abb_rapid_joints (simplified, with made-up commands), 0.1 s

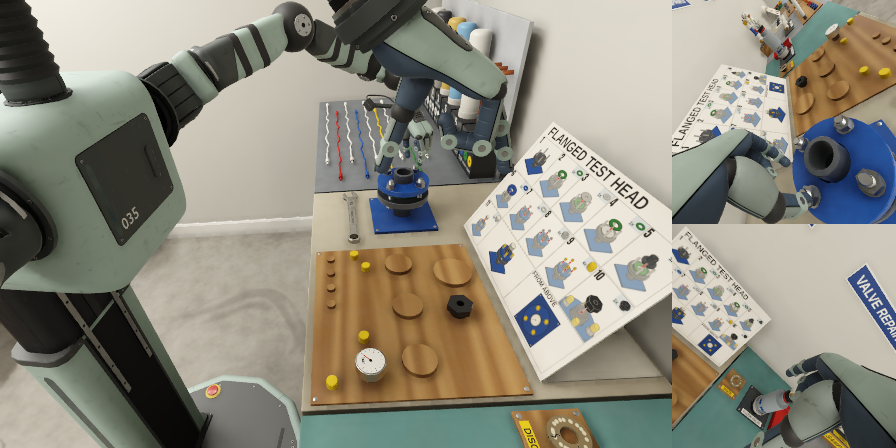R joints 150 21 64 95 71 -20 -18, 509 -104 427, -1 0 -100, 100 1 -1, 61, tips 13 -11 103, 13 89 104, 5 37 62, -9 34 56. L joints 119 47 -11 57 -45 -51 -64, 525 466 149, 0 0 -100, -58 81 0, 22, tips 13 -15 105, 13 -63 105, 5 -36 62, -8 -34 55. Torso joints 738. Base. Camera 464 -389 573, -14 79 -59, 99 13 -6
T_ROB_R: MoveAbsJ [149.7,21.3,64.4,94.9,71.3,-19.8,-18.2], v10, fine, tool0;
T_ROB_R: g_MoveTo 60.7;
T_ROB_R: Set_thumb [12.7,-10.6,103.2];
T_ROB_R: Set_index [12.7,88.9,103.7];
T_ROB_R: Set_middle [5.1,36.6,62.3];
T_ROB_R: Set_ring [-8.6,33.9,55.6];
T_ROB_L: MoveAbsJ [119.2,46.5,-11.0,56.9,-44.7,-51.1,-64.4], v10, fine, tool0;
T_ROB_L: g_MoveTo 22.2;
T_ROB_L: Set_thumb [12.6,-14.9,104.5];
T_ROB_L: Set_index [12.6,-63.1,105.4];
T_ROB_L: Set_middle [5.4,-36.4,62.2];
T_ROB_L: Set_ring [-8.2,-33.7,55.3];
Set_torso [737.8];
Set_base [0.0,0.0,0.0];

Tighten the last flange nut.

T_ROB_R: MoveAbsJ [149.6,21.2,64.4,94.8,71.3,-19.8,-18.2], v10, fine, tool0;
T_ROB_R: g_MoveTo 60.6;
T_ROB_R: Set_thumb [12.7,-10.6,103.3];
T_ROB_R: Set_index [12.8,88.0,104.2];
T_ROB_R: Set_middle [5.0,36.7,62.3];
T_ROB_R: Set_ring [-8.3,33.6,55.9];
T_ROB_L: MoveAbsJ [130.4,40.7,-23.8,74.9,-42.3,-36.4,-62.4], v800, fine, tool0;
T_ROB_L: g_MoveTo 21.6;
T_ROB_L: Set_thumb [13.0,-15.3,105.0];
T_ROB_L: Set_index [12.7,-63.3,105.8];
T_ROB_L: Set_middle [4.6,-36.4,62.1];
T_ROB_L: Set_ring [-8.2,-33.7,56.2];
